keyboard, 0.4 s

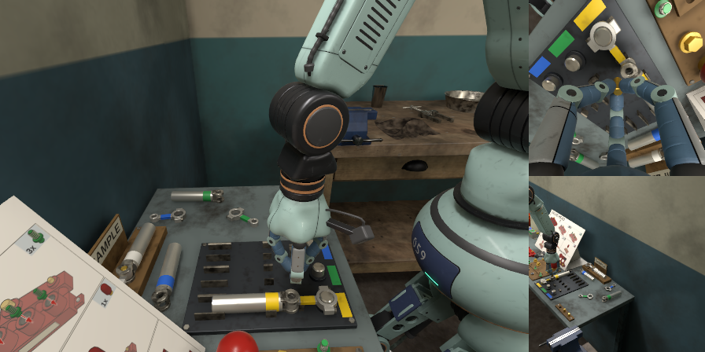R 48 348 322, -1 100 1, -91 0 -41, 5, tips 0 -10 146, 10 6 146, -9 5 146. Base. Camera 432, 0 48 88, 100 1 0

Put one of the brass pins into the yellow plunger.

> a5 f7 s14 z3
